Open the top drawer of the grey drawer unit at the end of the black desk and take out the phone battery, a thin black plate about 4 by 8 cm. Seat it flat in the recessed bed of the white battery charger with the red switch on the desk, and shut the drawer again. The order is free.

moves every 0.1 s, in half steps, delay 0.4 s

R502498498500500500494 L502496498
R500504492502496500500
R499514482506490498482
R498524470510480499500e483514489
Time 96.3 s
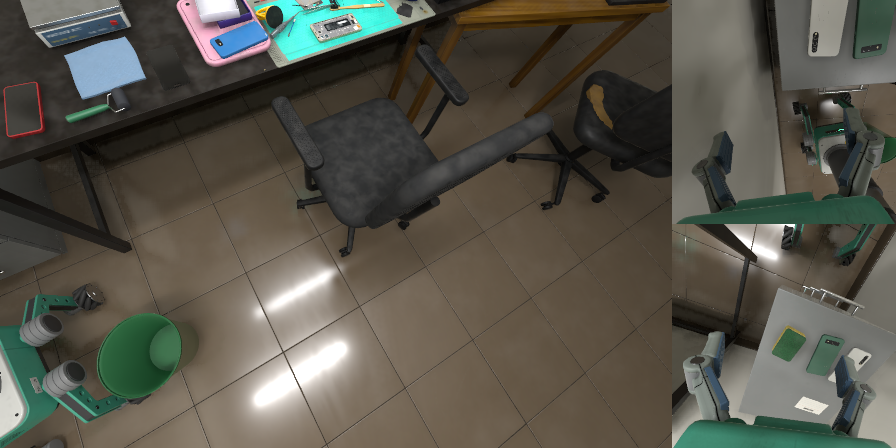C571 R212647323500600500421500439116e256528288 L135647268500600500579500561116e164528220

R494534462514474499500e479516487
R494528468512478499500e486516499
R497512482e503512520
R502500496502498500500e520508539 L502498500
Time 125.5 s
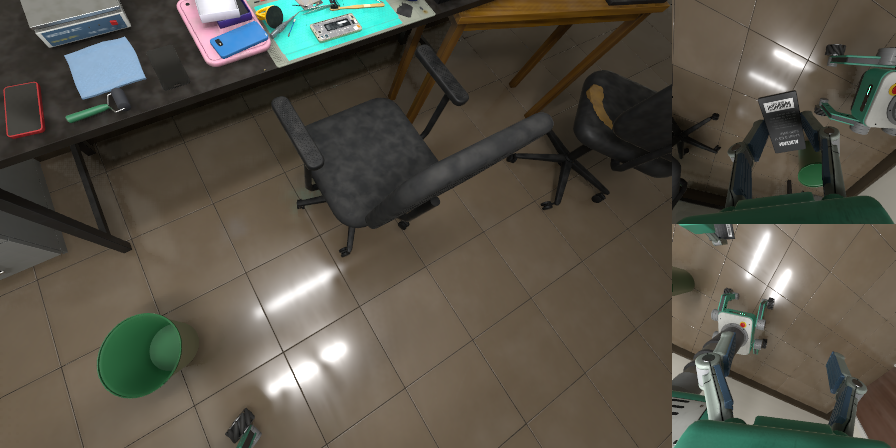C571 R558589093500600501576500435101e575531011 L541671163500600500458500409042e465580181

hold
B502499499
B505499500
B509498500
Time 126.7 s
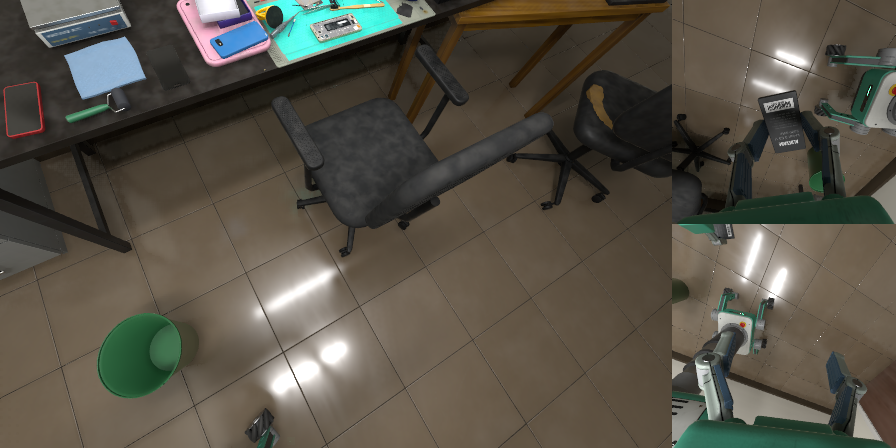C571 R571589088500600500571500430101e583531005 L559670159500600500452500412042e485580181

B542492500
B546492500
B549491501
B552490501
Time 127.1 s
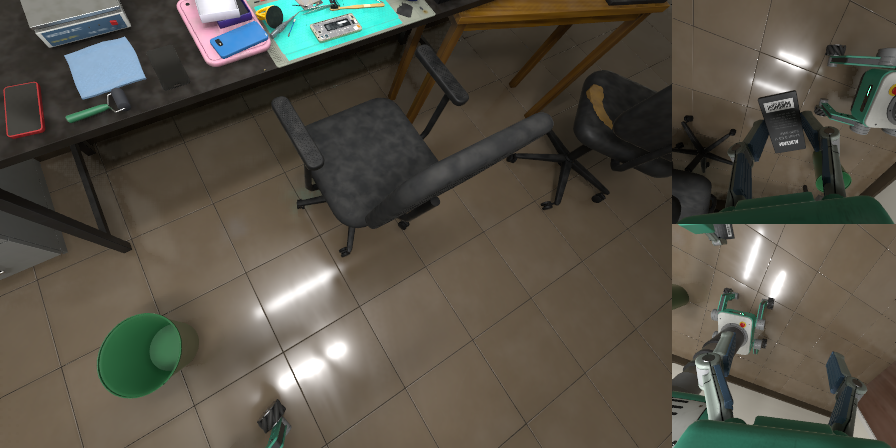C571 R585589098500600500571500430101e595531013 L572670169500600500452500412042e497580190

B554490500
B558490500
B560489500
B562488500
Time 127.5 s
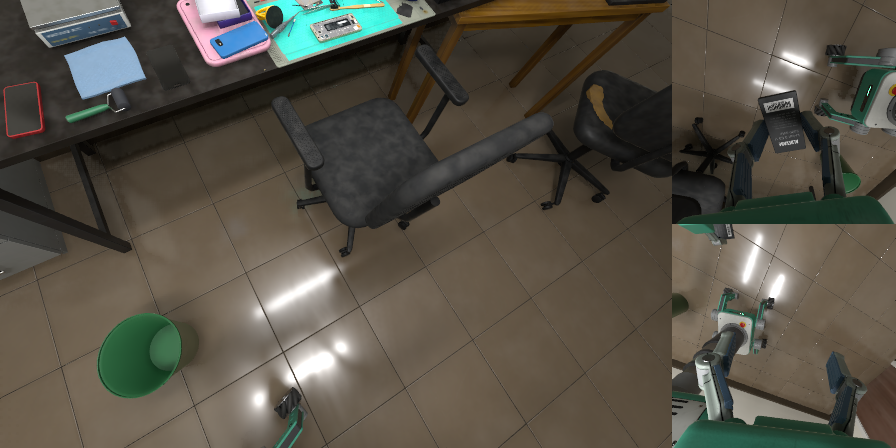C571 R600589109500600500571500430101e612531025 L588671180500600500453500412042e514580202

B565488500
B567488500
B568488501
B570487501
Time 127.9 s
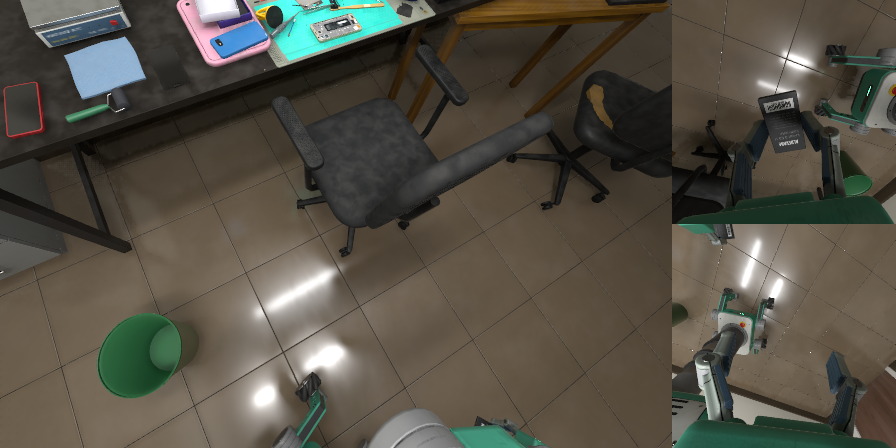C571 R621589124500600500571500430101e633531040 L609671194500600500452500412042e535580216

B572487500
B573487500
B574487500
B576486500
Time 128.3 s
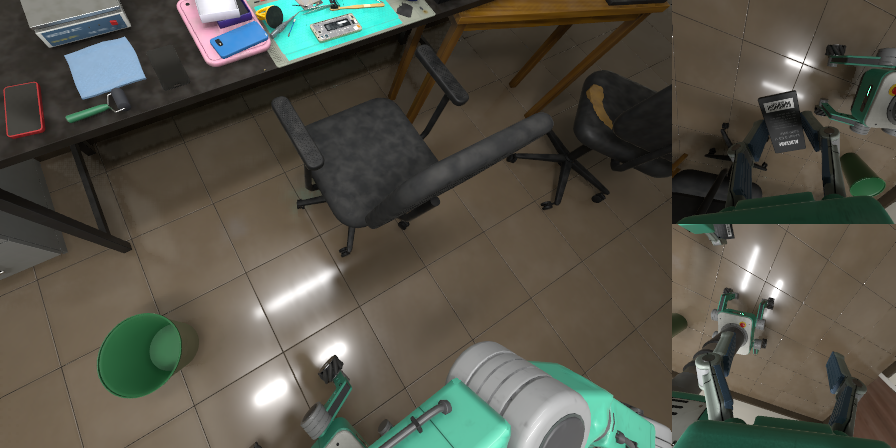C571 R645589141500600500572500430101e657531057 L632671211500600500453500412042e559580233

B577486500
B576486501
B576486501
B577486500
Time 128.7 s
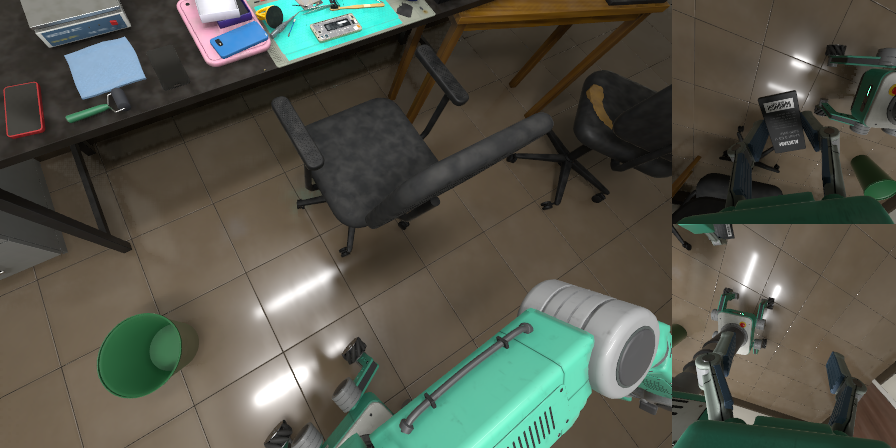C571 R671589159500600500571500430101e683531075 L659670230500600500453500412042e585580252

B577486500
B577486500
B577486501
B575486501
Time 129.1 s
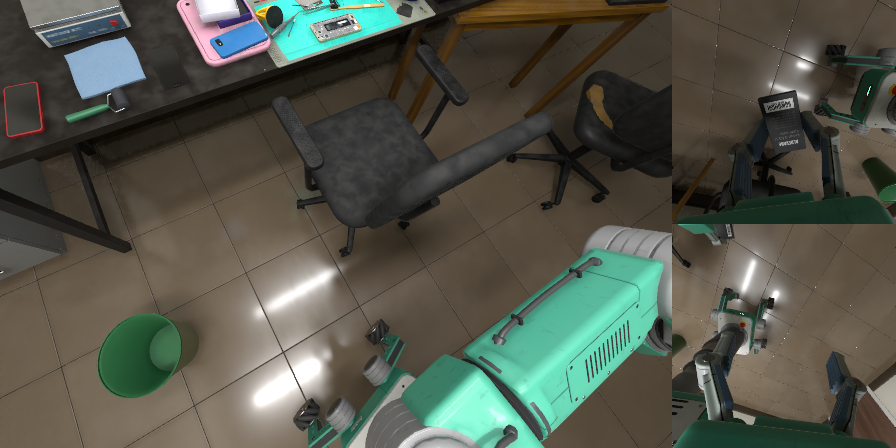C571 R698589178500600500572500430101e710531095 L686670249500600500453500412042e612580271

B574486500
B573487500
B573487500
B571487500
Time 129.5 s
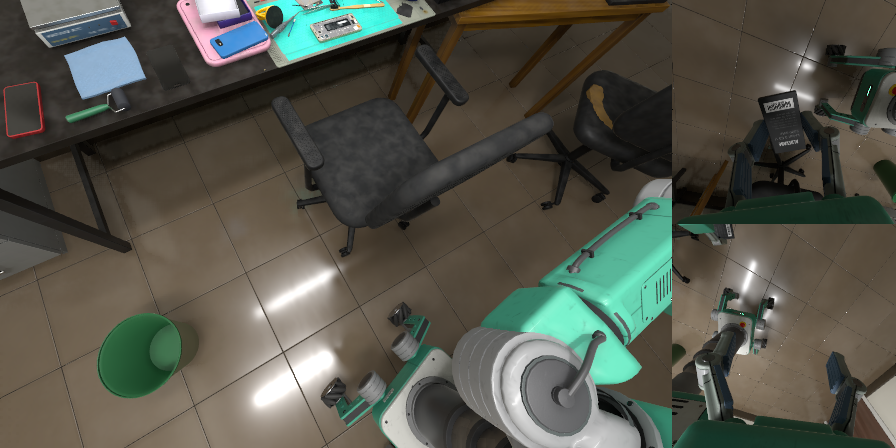C571 R725589198500600500572500430101e738531114 L713671268500600500453500412042e638580290

B569487500
B567488501
B565488501
B563488500
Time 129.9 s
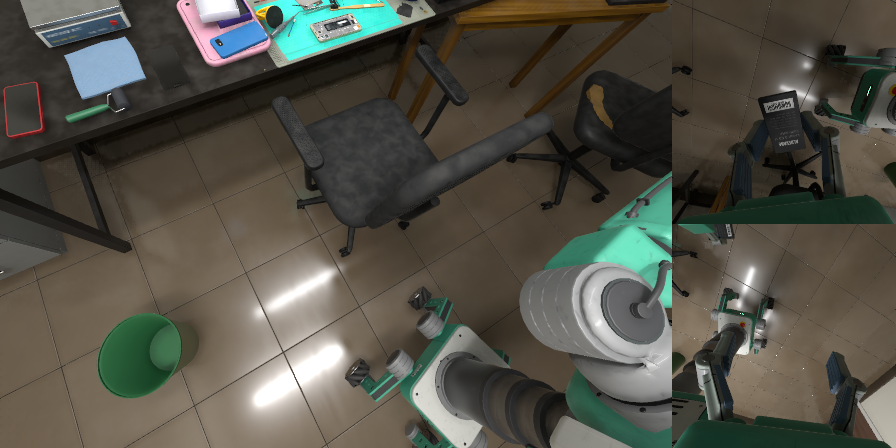C571 R751589216500600500572500430101e763531132 L738671286500600500453500412042e664580308

B561489500
B558490500
B555490500
B552490500
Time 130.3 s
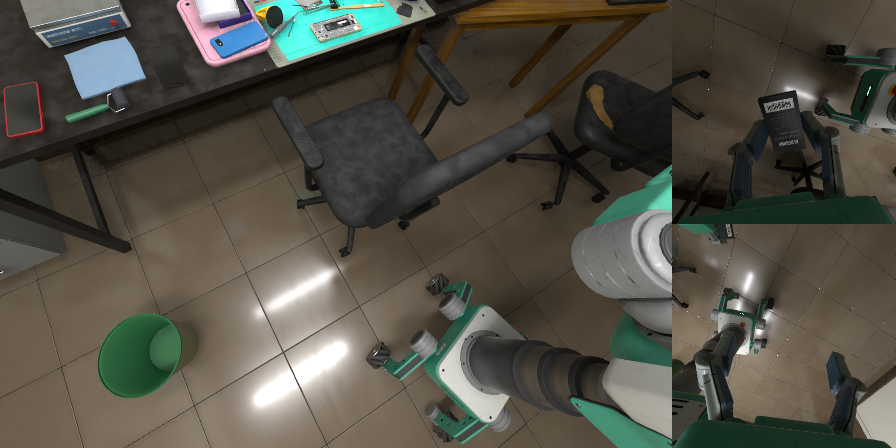C571 R774589232500600500572500430101e786531148 L761671303500600500453500412042e687580325

B550491500
B547492500
B543492501
B540493501
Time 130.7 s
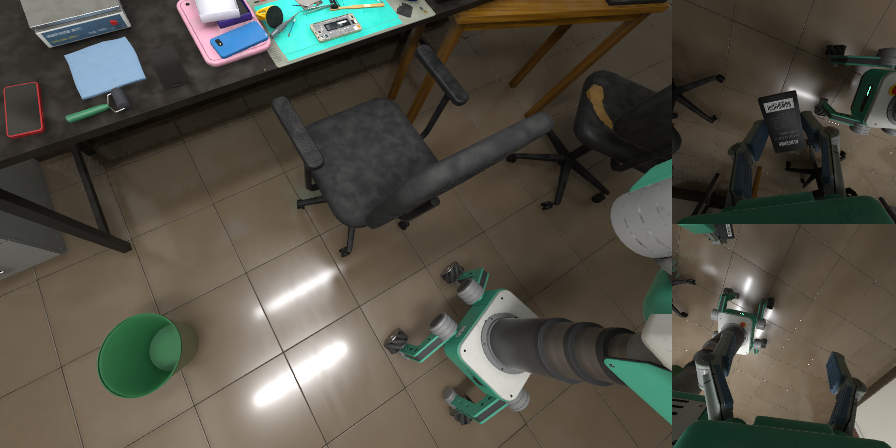C571 R793589246500600500572500430101e806531162 L781671317500600500453500412042e707580339

B536493500
B533494500
B529494500
B526495500
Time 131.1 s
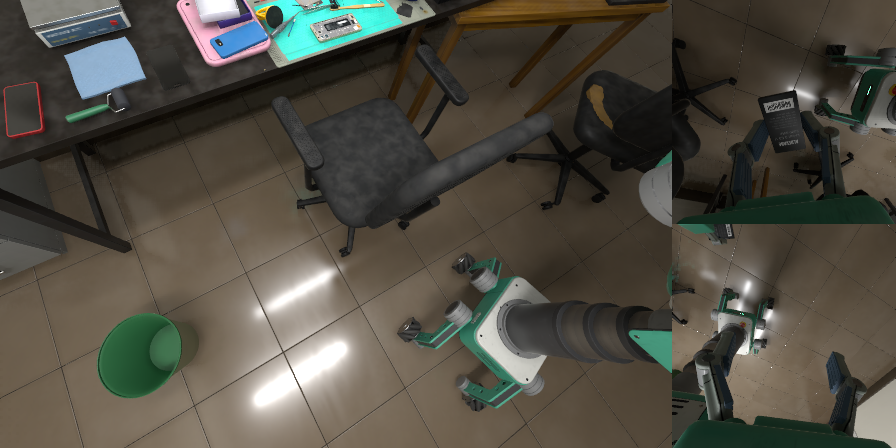C571 R809589257500600500572500431101e822531174 L796671328500600500453500412042e722580350

B521496500
B518497500
B514498500
B510498500
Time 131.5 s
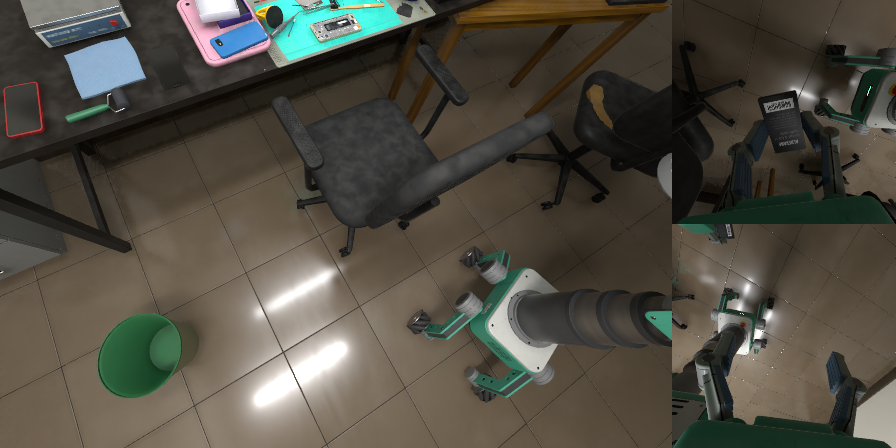C571 R820589265500600500572500431101e832531181 L807671335500600500453500412042e733580357

B506499500
hold
hold
hold
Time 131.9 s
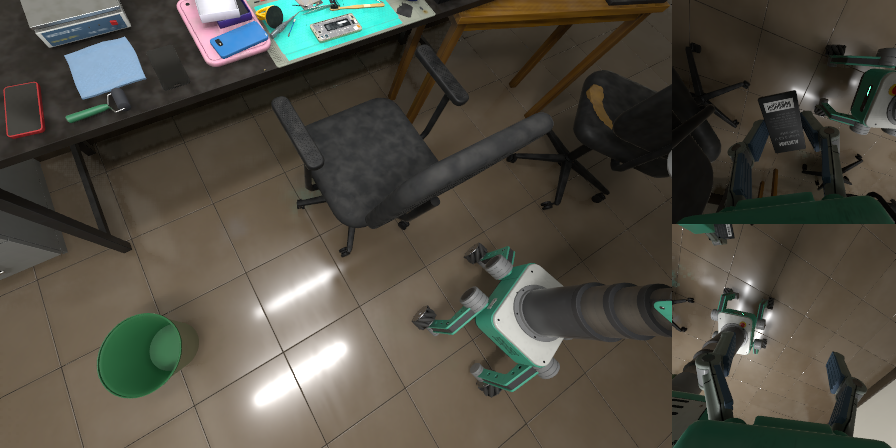C571 R825589269500600500572500430101e837531185 L812671339500600500453500412042e738580361

L496496500
L494494502
L486492507500496500500e496488504
L475488513500494500500e496472506
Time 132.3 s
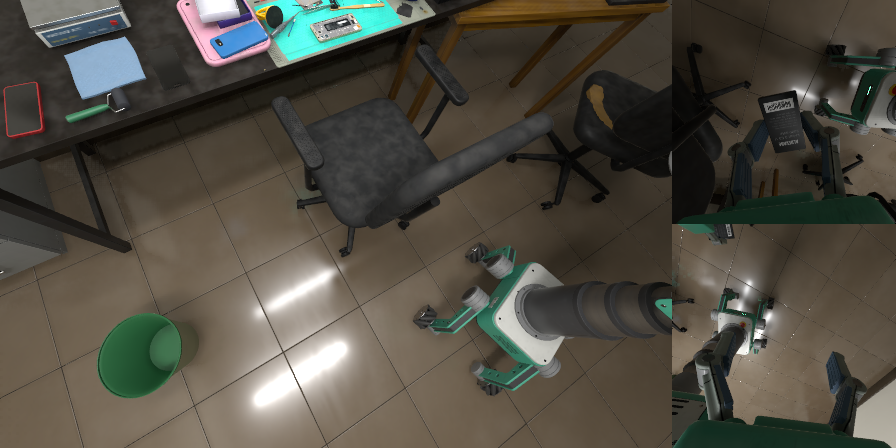C571 R825589269500600500572500431101e838531185 L812671339500600500453500412042e738580361

L467486518500492500500e491462510
L459482524500488500500e485452513
L446480533500484500500e479438515
L435474544500478500500e475426513
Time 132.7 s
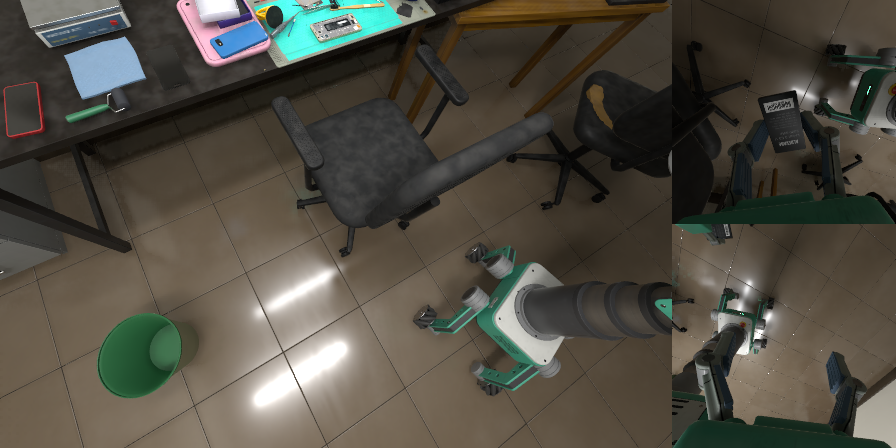C571 R825589269500600500572500431101e838531185 L810670341500600500455500411042e737576363

L427470554498472500500e469418510
L418464564498466502500e464414506
L410456571500458502500e458408500
L401448579500450502500e452406495
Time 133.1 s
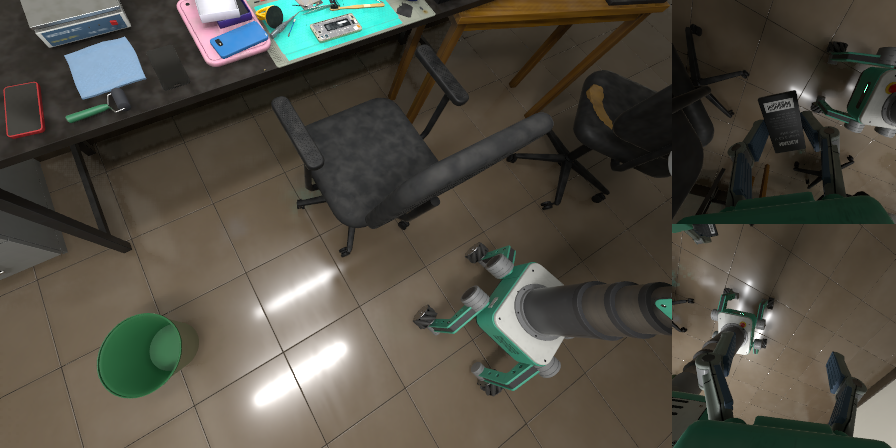C571 R825589269500600500572500431101e838531185 L800666348501600500466501406042e732562366

L391438586500442502500e445404489
L385428590500432502500e437404484
L381420585500426502500e433408478
L379412581500420502500e434412468
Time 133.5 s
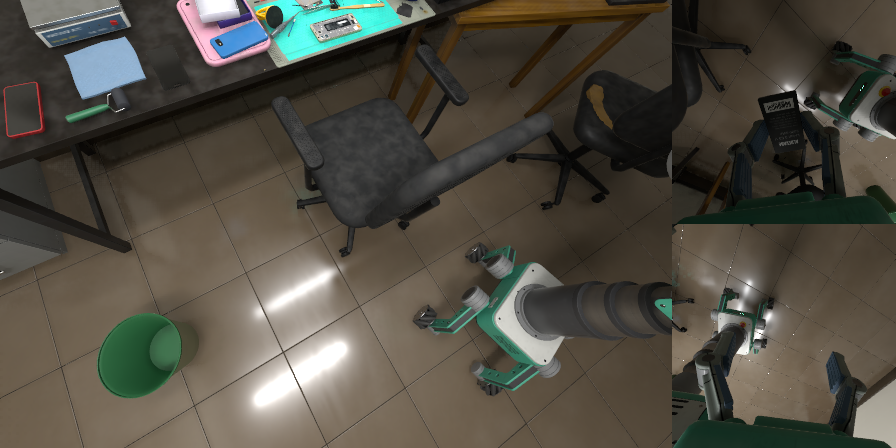C571 R825589269500600500572500431101e838531185 L781658363500600500495500400042e723541366

L378410573500416502500e436418458
L382408565500412502500e443426451
L387406556500412502500e451434443
L395412544500416502500e465446438
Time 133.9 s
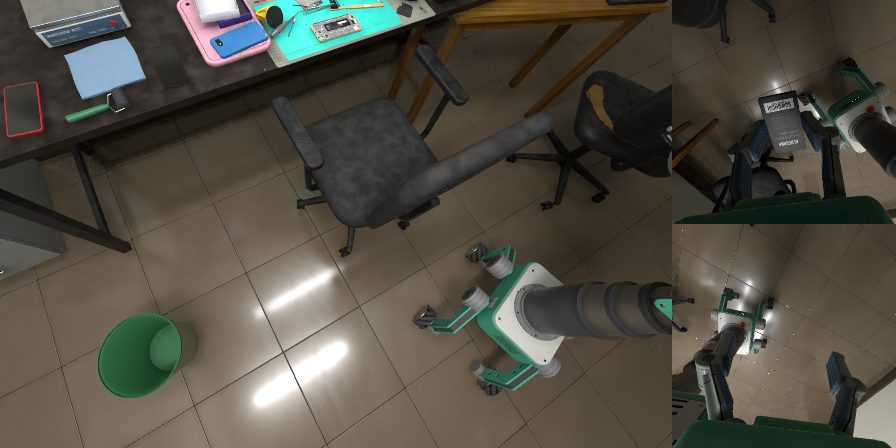C571 R825589269500600500572500431101e838531185 L757642381501600500547500412042e708520362

L406422533500424502500e479460439
L421434524500432502500e491470445
L435444516500442502500e499480454
L447456511498454502500e504488464
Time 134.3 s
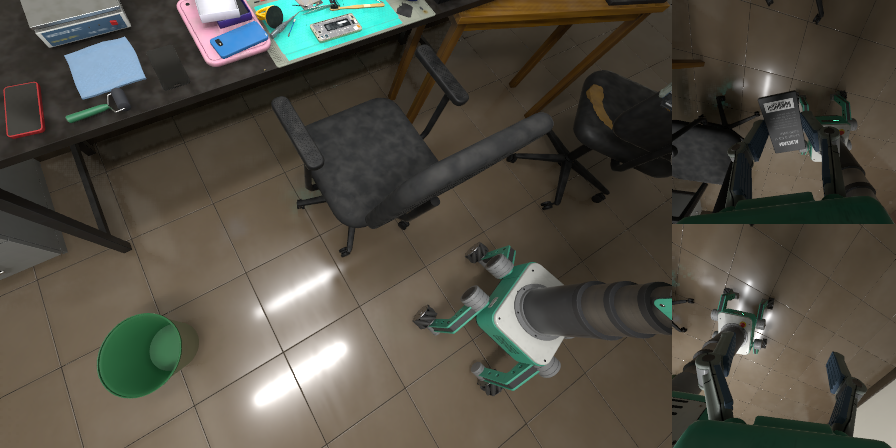C571 R825589269500600500572500430101e838531185 L733623393501600500590499457042e695506350

L460466508498466502500e507494474
L472478504500478502500
L484488503500488502500
hold
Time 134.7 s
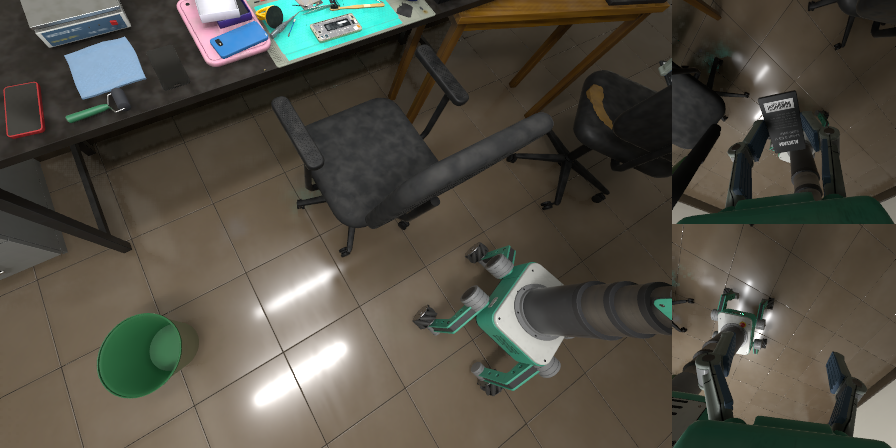C571 R825589269500600500572500430101e838531185 L719612397501600500600499499042e693500340

L498496500500500500500
hold
hold
hold
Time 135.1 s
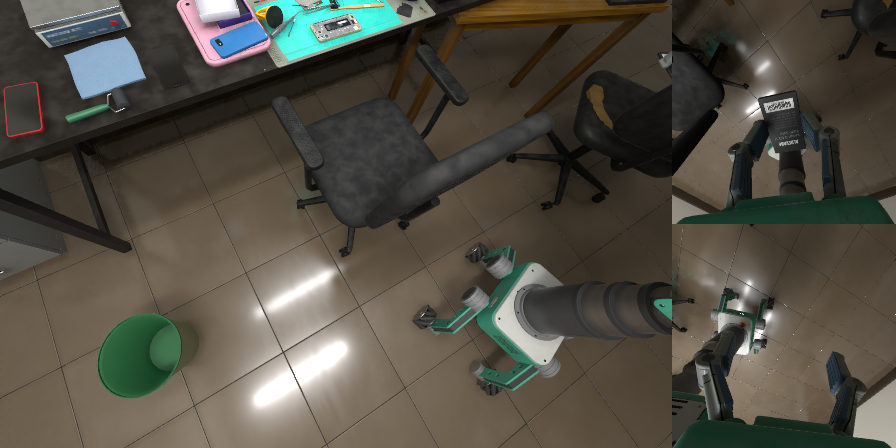C571 R825589269500600500572500431101e838531185 L716609398500600500599500510042e693499338

hold
L496500502
hold
hold
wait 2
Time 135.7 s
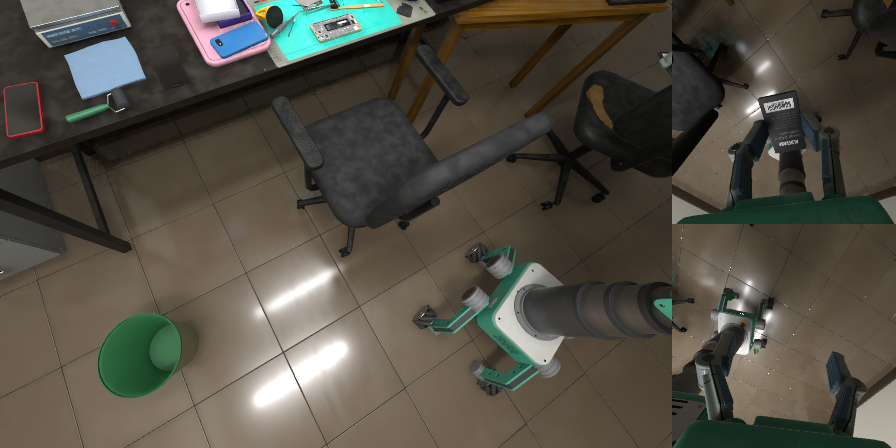C571 R825589269500600500572500431101e838531185 L716609398500600500600500510042e693499338

B503502500
B509505501
B516510503
B524515504
B531519505
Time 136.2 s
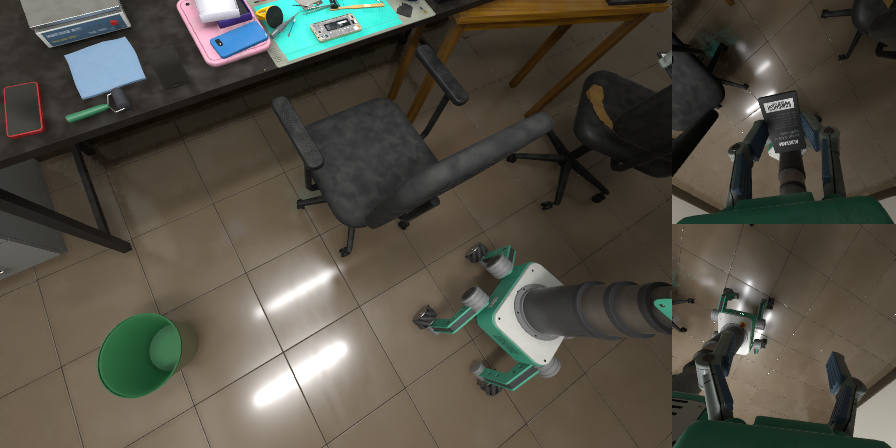C571 R825589269500600500572500431101e838531185 L716609398500600500600500510042e693499338

B537523506
B542527507
B548530508
B552532509
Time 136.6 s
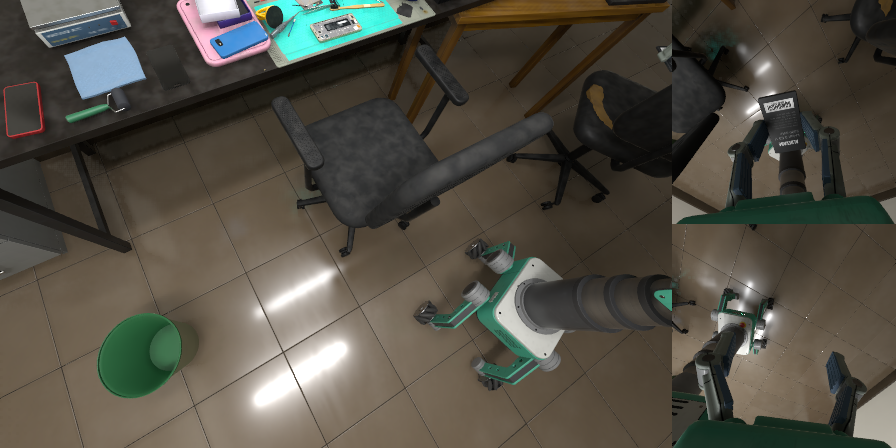C571 R828589281500600501573500431101e841531198 L717609409500600500599500511042e695500349

B556534510
B559536510
B561538510
B561539510
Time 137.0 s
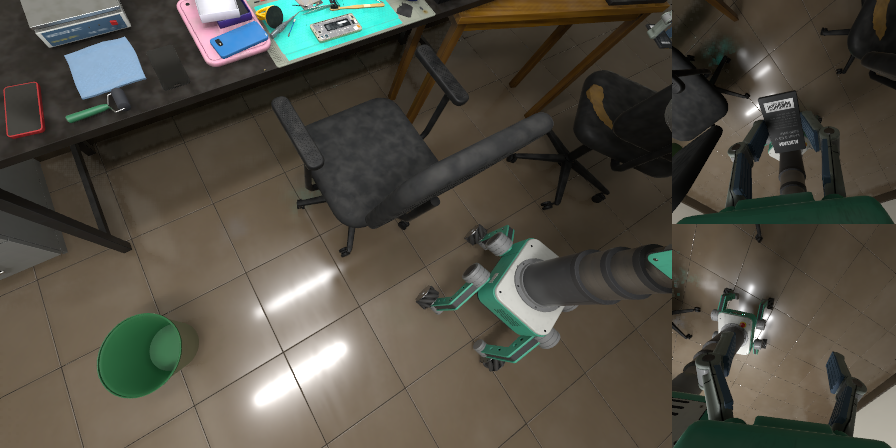C571 R831589303500600500574500433101e847531224 L717609429500600500599500513042e697499372

B561539511
B560537511
B559536510
B556535509
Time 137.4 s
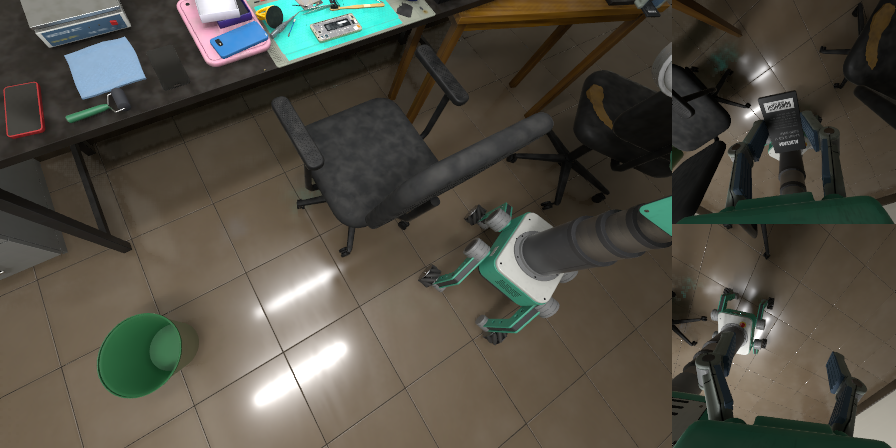C571 R837589340500600500576500435101e854531257 L719609462500600500599500516042e700499400

B552533509
B548530508
B543526507
L498496498 B537523506
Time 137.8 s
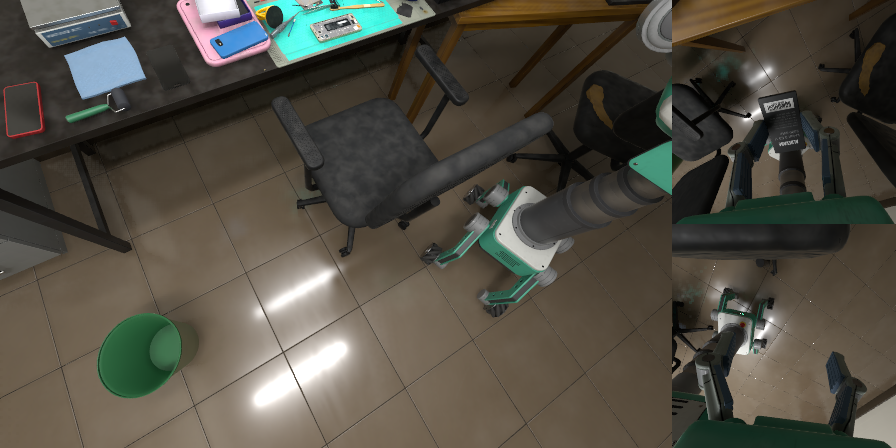C571 R840589368500600500578500437101e861531290 L719609487500600500598500519042e702499428

B530519505
B523514504
B516509503
B509505502
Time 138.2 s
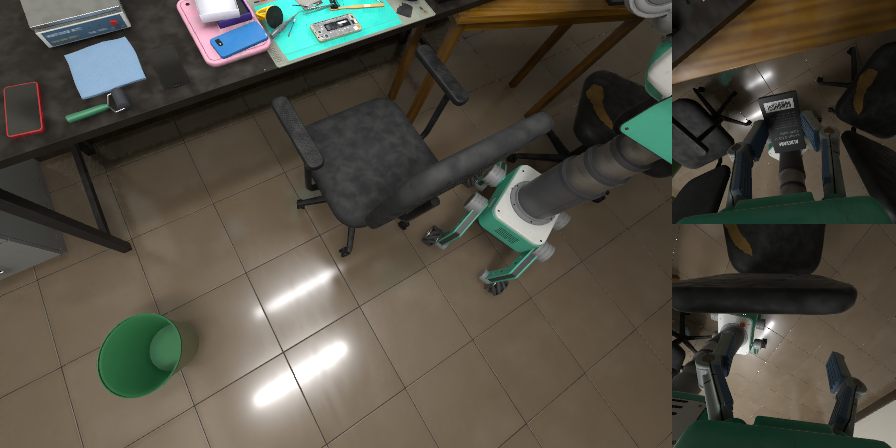C571 R842589394500600500579500439101e864531314 L718609510500600500598500521042e703499449

B504504501
B504509502
B509518505
B515527509
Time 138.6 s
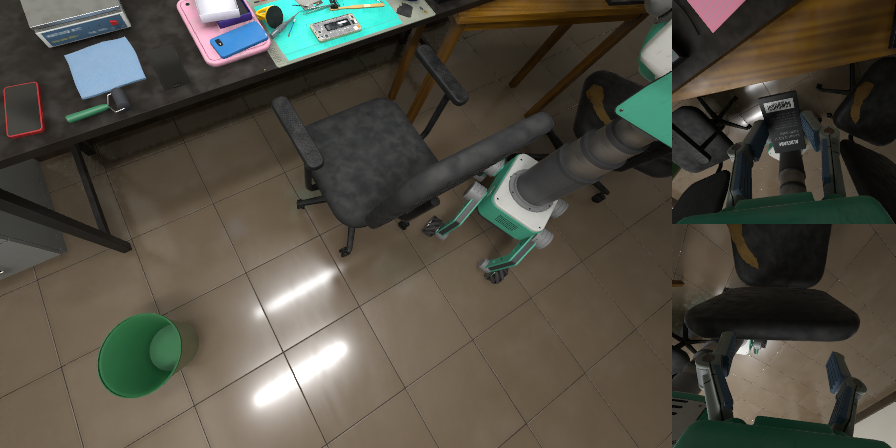C571 R842589406500600500580500440101e866531324 L717609521500600499598500522042e703499458

B520536512
B524544514
B527551516
B530554517
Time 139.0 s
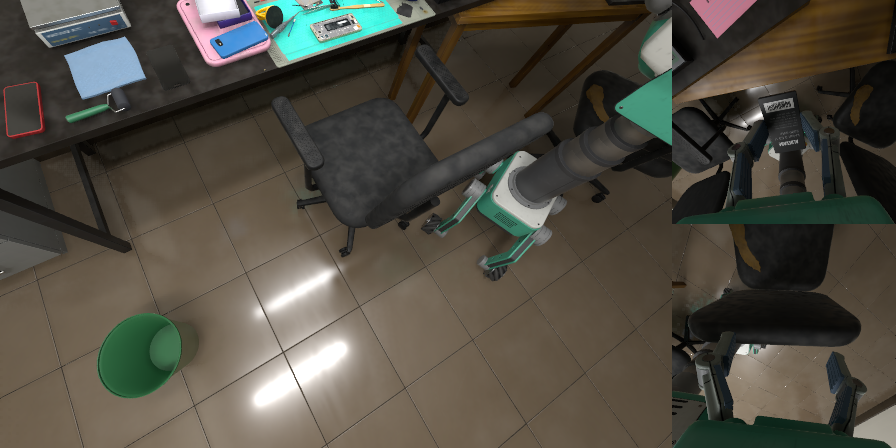C571 R841589413499600501581501441101e864531334 L714608526499600501597501524042e699499465

B532557518
B533559519
B533560520
B533559520
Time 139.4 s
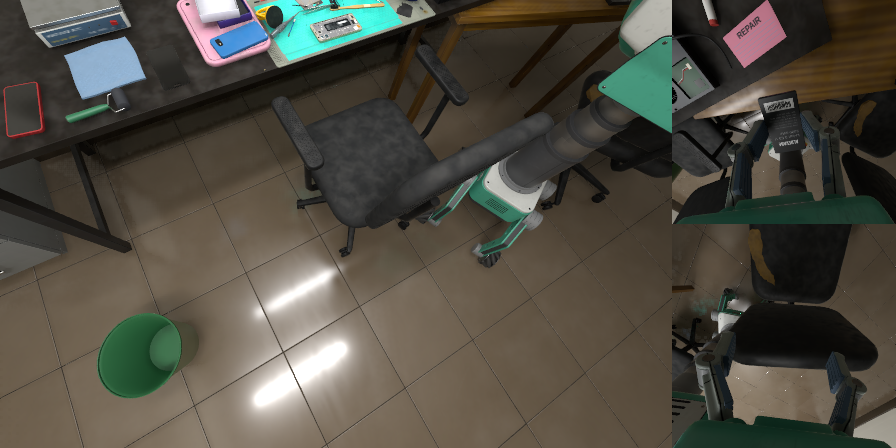C571 R829589437500600500583500444101e855530362 L698609545500600500596500527042e684500485

B531556519
B529552517
B526547515
B522540513
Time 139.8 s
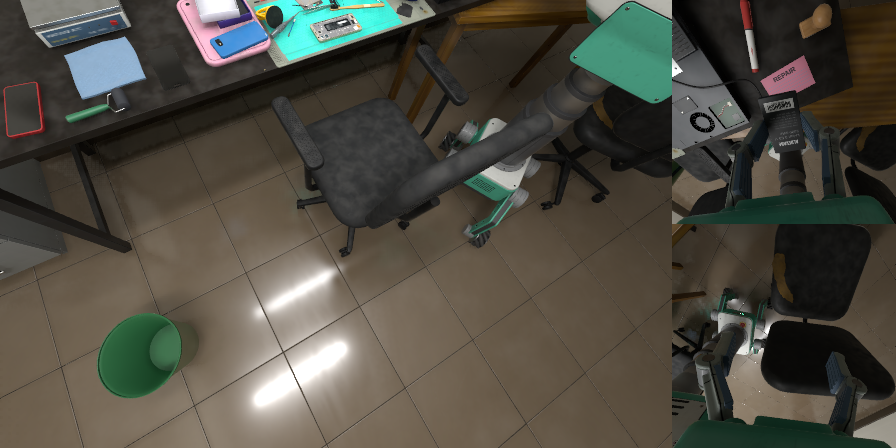C571 R812589473500600500587500450101e844531395 L674609572500600500594500534042e667499508

B517531510
B512522507
B507513504
hold
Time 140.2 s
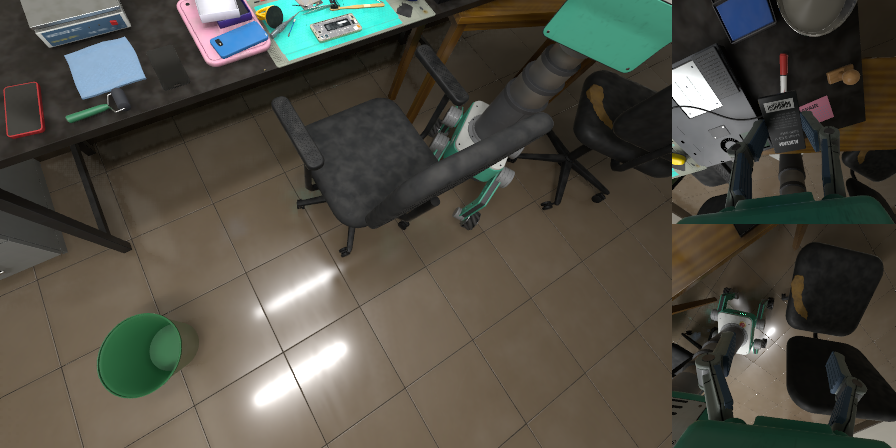C571 R799589495500600500588500453101e834531420 L658609589500600500593500537042e652499525

hold
hold
hold
hold
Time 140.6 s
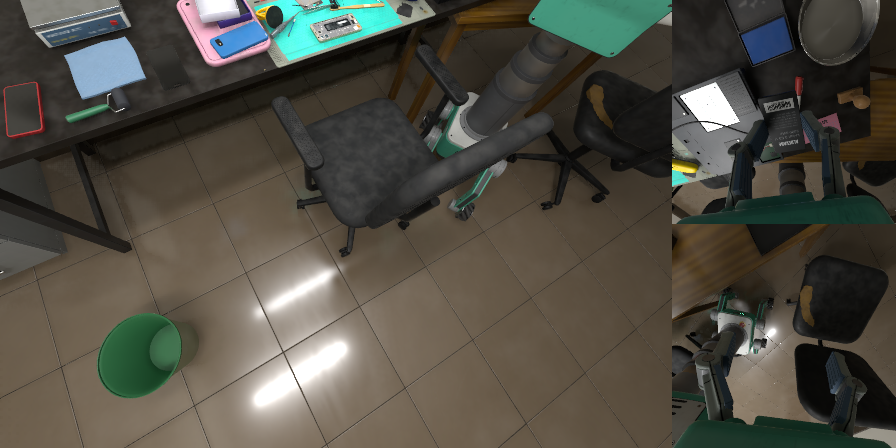C571 R793589505500600500589500455101e831532428 L650609596500600499592500539042e647499530

hold
hold
hold
hold
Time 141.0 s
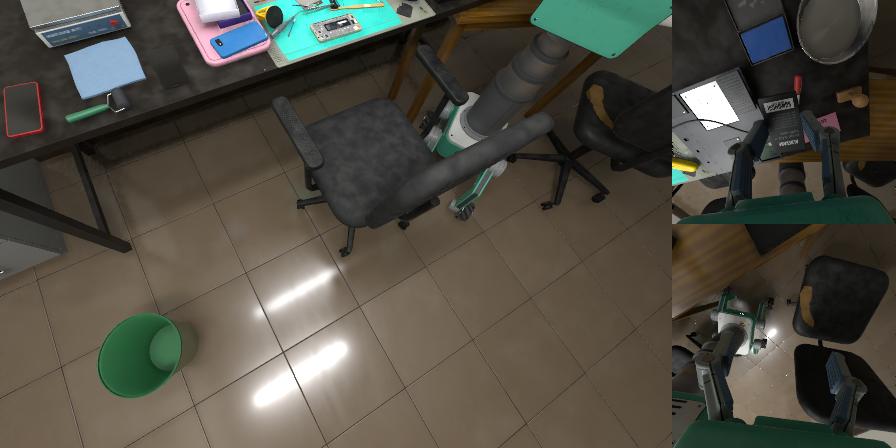C571 R794589504500600500589500455101e831531428 L651609595500600500592500539042e647499531

L478498497500492500500
L456498496500482500500
L434498496500472500500
L420500496500466500500
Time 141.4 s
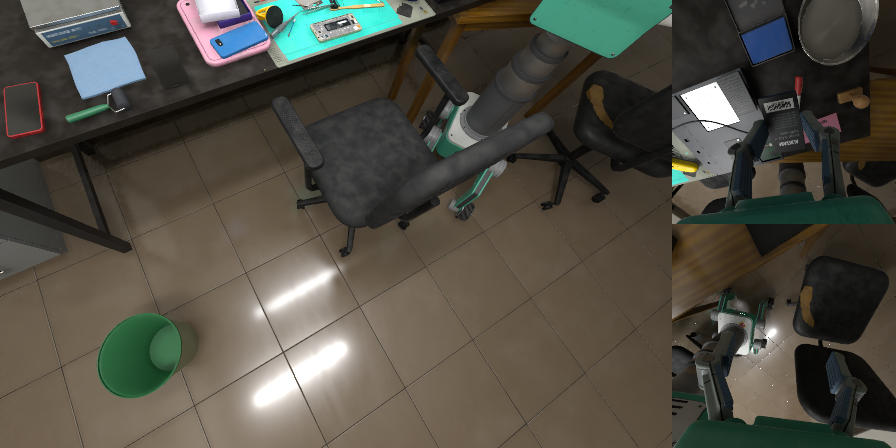C571 R793589504500600500589500455101e831531428 L650609596500600500592500539042e647499531

L412500495500464500500
L410500493500464500500
L412500493500462502500
L412500493500462502500
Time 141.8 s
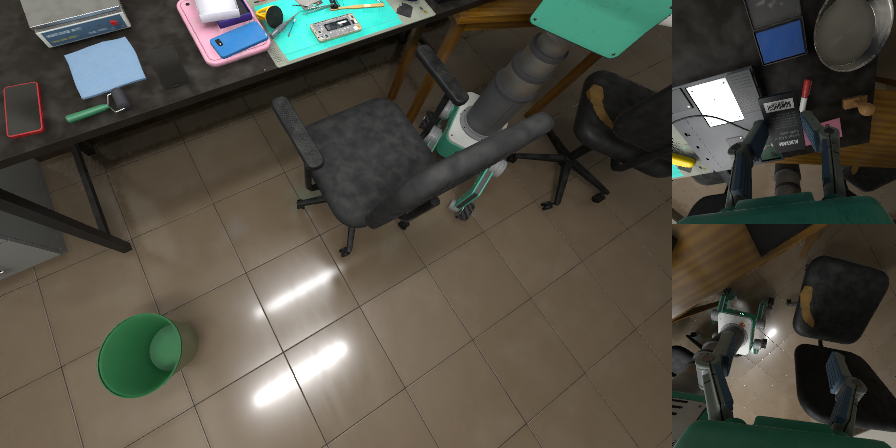C571 R794589504500600500589500455101e831531428 L641609595500600500585500552042e643499532

L412500495500462502500
L410500495500462500500
L410500495500462500500
L410500493500462502500
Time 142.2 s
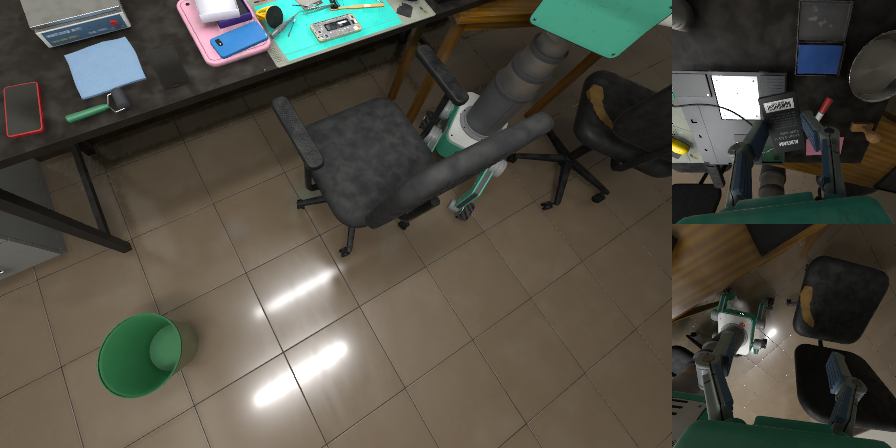C571 R794589504500600500589500455101e831531428 L622609594500600500568500574042e637498533

L408498491500464502500
L404496491500464502500
L398498488500462500500
L395498488500462502500
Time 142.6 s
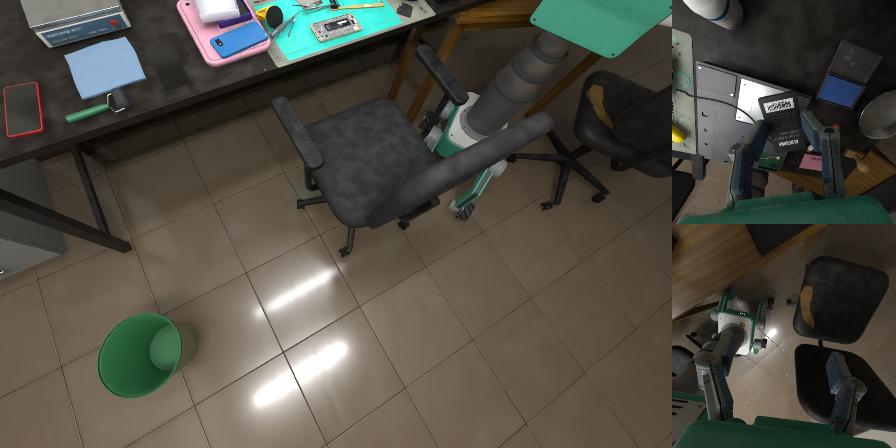C571 R794589504500600500589500455101e831531428 L604610593501600500545500589042e630500537

L391498486500464502500
L391496484500464502500
L389496482502466502500
L389496482502468502500
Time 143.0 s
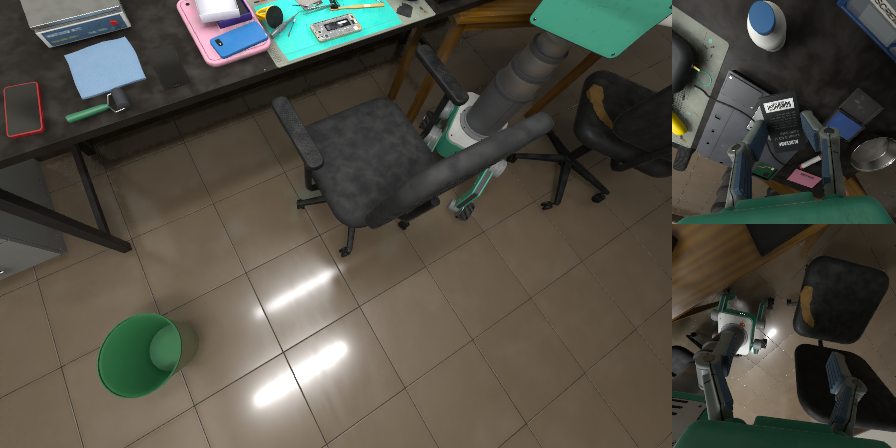C571 R793589504500600500589500455101e831531428 L580610591501600500515500599042e621502541

L391498482500468500500
L391500480500468500500
L391506478500466502500
L393512476500466502500
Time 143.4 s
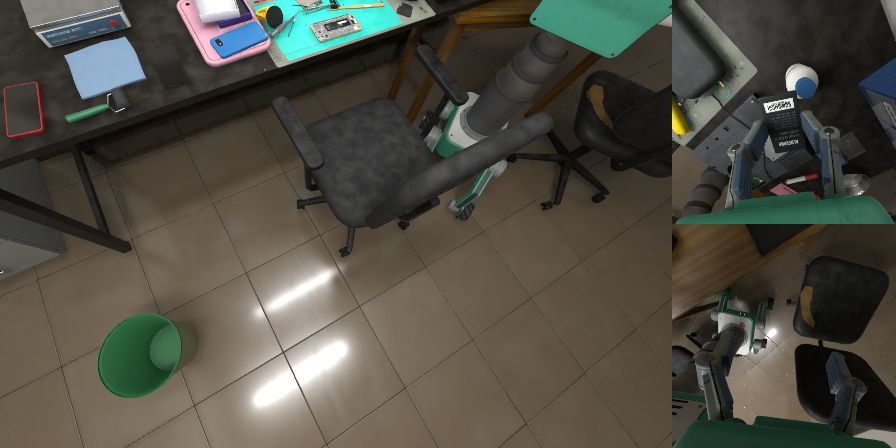C571 R793589505500600500589500455101e831531428 L559610589500600500493500600042e609506545

L395520476500464502500
L397526476502464502500
L401534476502464502500
L407538475500462502500
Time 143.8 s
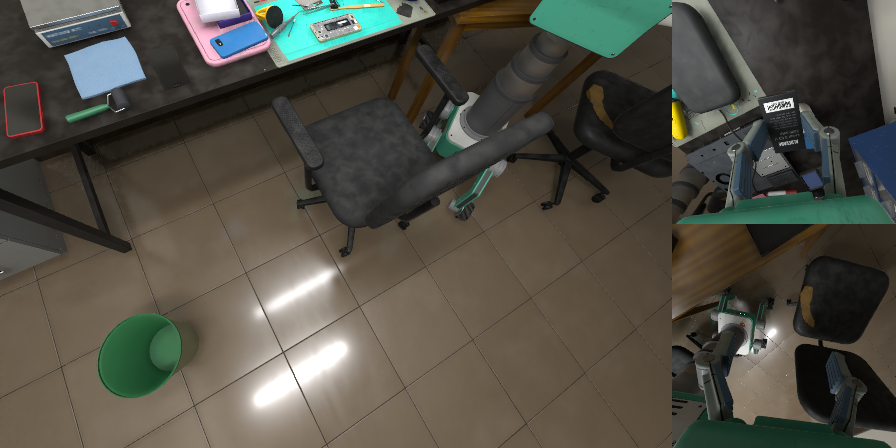C571 R793589505500600500589500455101e831531428 L536611585501600500469501595042e595513549

L411544475500462502500
L415548475502462502500
L415552473502462502500
L417552473502464502500
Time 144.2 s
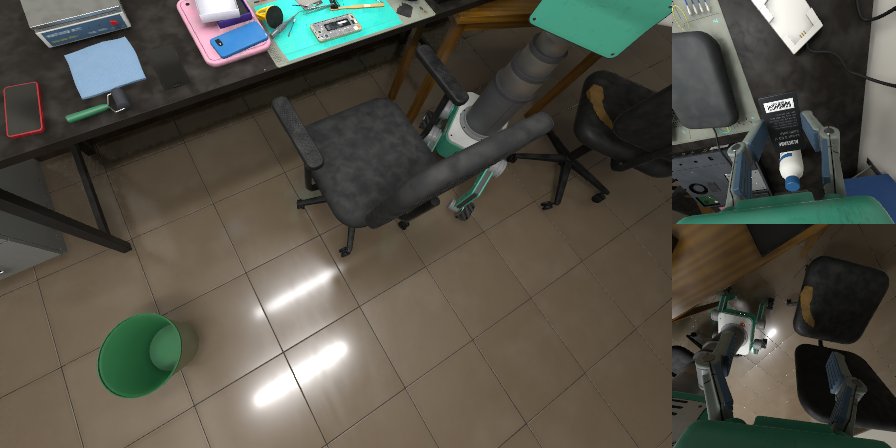C571 R793589505500600500589500455101e831531428 L514618580501600500445501583042e580524552

L427554476500468502500
L441556483500472502500
L463550488502482502500
L484540493502492502500
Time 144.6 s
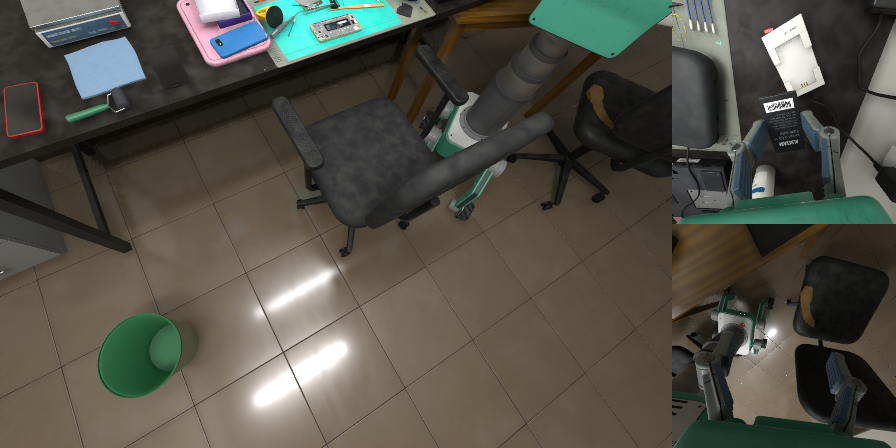C571 R793589505500600500589500455101e831532428 L496629575501600500424501564042e566540552

L498520498
hold
hold
hold
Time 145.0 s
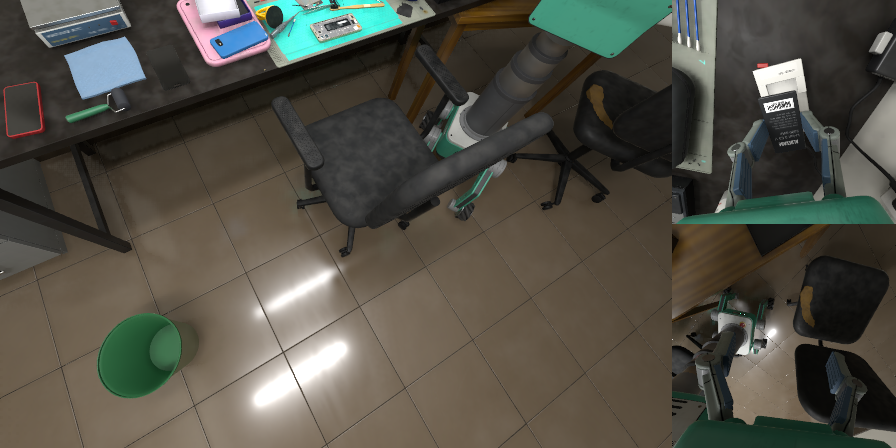C571 R793589505500600500589500455101e831532428 L484641572500600500414500551042e558552551

hold
hold
hold
L502494498
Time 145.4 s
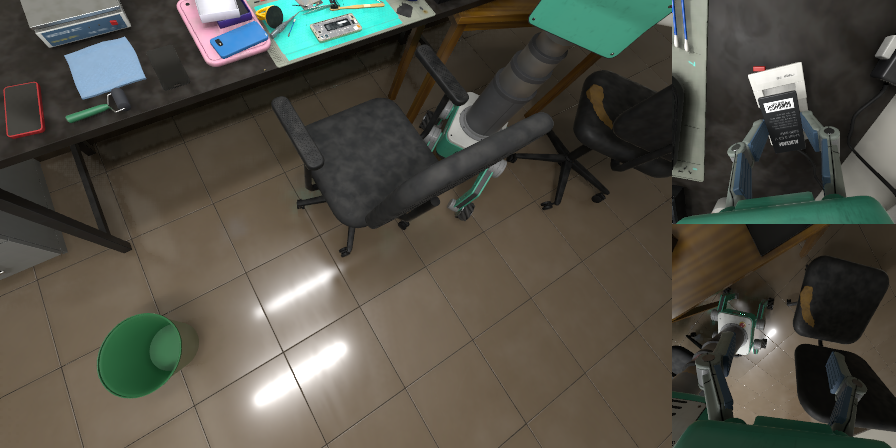C571 R793589505500600500589500455101e831532428 L484643572500600500414500550042e558552551

L502494496
L502494496
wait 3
L502512500500498500500
L502528502
L500532502
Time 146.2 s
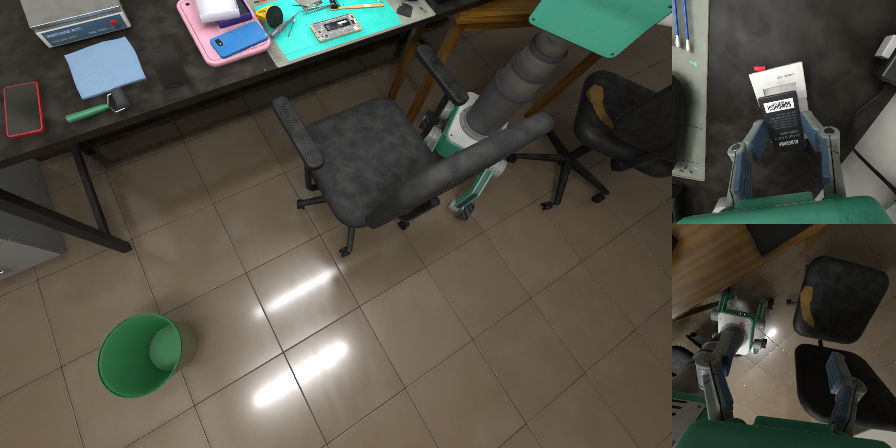C571 R793589505500600500589500455101e831532428 L484643572500600500414500550042e558552551

L500526500
L502520498
L502516498
L502514498
